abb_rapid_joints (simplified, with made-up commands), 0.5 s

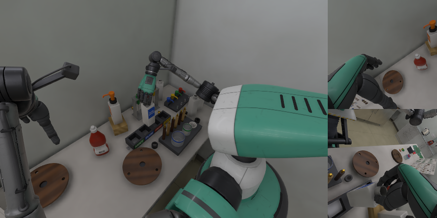R joints 92 23 -52 70 107 -105 -71, 528 -63 282, 10 7 -99, -54 84 0, 20, tips 15 25 124, 22 59 126, 4 62 126, -12 53 122, -28 56 109. L joints 109 58 -41 91 75 -114 23, 482 352 472, 0 -1 -100, -100 0 0, 96, tips 15 12 123, 21 -106 124, 4 -106 125, -13 -107 122, -28 -104 102. Torso joints 206. Base. Camera 97 348 800, 45 -57 -69, -74 -67 7
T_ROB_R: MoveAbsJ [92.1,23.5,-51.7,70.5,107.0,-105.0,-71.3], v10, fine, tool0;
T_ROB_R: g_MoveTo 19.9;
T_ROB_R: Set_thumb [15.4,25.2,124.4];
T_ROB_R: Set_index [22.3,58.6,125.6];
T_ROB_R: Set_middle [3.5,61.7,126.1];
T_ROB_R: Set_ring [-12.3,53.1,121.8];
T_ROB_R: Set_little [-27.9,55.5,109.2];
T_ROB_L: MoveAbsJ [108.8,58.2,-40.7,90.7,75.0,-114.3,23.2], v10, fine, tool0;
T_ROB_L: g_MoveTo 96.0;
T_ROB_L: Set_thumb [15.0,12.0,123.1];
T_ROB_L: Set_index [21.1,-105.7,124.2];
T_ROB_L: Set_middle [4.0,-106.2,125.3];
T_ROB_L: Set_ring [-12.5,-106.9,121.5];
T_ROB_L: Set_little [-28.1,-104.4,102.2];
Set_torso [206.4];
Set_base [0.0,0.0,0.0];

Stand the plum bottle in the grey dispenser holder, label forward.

T_ROB_R: MoveAbsJ [90.3,19.9,-55.3,65.9,105.8,-103.7,-79.5], v100, fine, tool0;
T_ROB_R: g_MoveTo 5.3;
T_ROB_R: Set_thumb [17.6,51.0,116.0];
T_ROB_R: Set_index [20.2,45.0,120.4];
T_ROB_R: Set_middle [4.5,48.3,119.6];
T_ROB_R: Set_ring [-12.3,53.0,121.8];
T_ROB_L: MoveAbsJ [108.6,58.4,-40.6,90.8,75.1,-114.2,23.2], v10, fine, tool0;
Set_base [0.1,0.1,0.0];
